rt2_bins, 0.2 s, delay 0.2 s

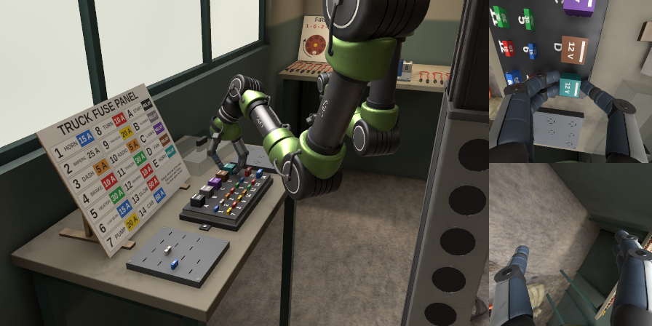R 299 -581 2, 34 -52 -78, 55 -57 61, 126, tips 0 -75 146, 12 74 147, -12 74 147. L 467 -107 48, -8 1 -100, 100 0 -8, 29, tips 0 23 144, 12 -24 146, -12 -24 146. Base. Camera 12 938 572, 33 -85 -41, -93 -36 0

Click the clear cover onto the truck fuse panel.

0 128 128 128 128 128 128 0 128 128 128 128 128 128 128 128 128 128 128 132 128 128 128 186 128 129 128 128 127 128 128 128 128 128 128 128
